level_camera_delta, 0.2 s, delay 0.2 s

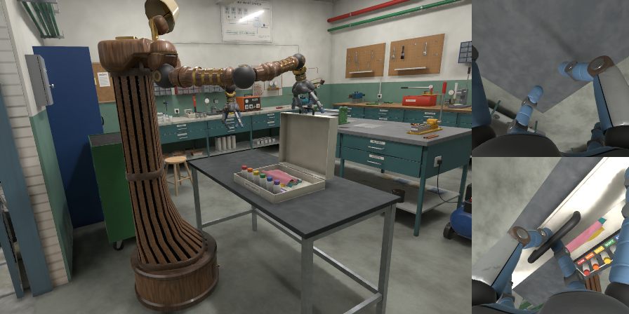R 406 176 1650, 22 97 12, -88 25 -41, 0, tips 0 -9 178, 131 0 169, 0 8 178, -131 0 169. L -43 311 2062, 0 100 -1, -88 0 -48, 44, tips 0 32 179, 144 0 160, 0 -32 179, -146 0 158. Base. Camera 590, -1 26 97, 100 5 0

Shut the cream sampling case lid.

R492499495500500499500t500502499i500500500m500496498r500500500 L500500500500500500501t500500500i503500497m500500500r501500501 B500500500
